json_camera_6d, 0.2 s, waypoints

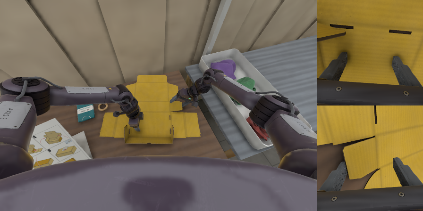R 119 -15 833, -53 42 73, -85 -27 -45, 81. L -120 105 797, 9 50 86, 0 -87 50, 80. Base. Head 0 60. Camera 1538, 0 -50 -87
{"right": {"position": [0.119, -0.015, 0.833], "rotation": [-0.007, 0.863, -0.505, -0.848, -0.272, -0.454], "gripper": 0.081}, "left": {"position": [-0.120, 0.105, 0.797], "rotation": [-0.996, 0.045, 0.081, 0.002, -0.866, 0.500], "gripper": 0.080}, "base": [0.000, 0.000, 0.000], "head": [0.001, 1.045]}

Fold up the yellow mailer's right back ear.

{"right": {"position": [0.098, -0.025, 0.813], "rotation": [-0.007, 0.863, -0.506, -0.848, -0.273, -0.454], "gripper": 0.080}, "left": {"position": [-0.119, 0.117, 0.809], "rotation": [-0.994, 0.051, 0.093, 0.003, -0.866, 0.501], "gripper": 0.080}, "base": [0.000, 0.000, 0.000], "head": [0.001, 1.045]}
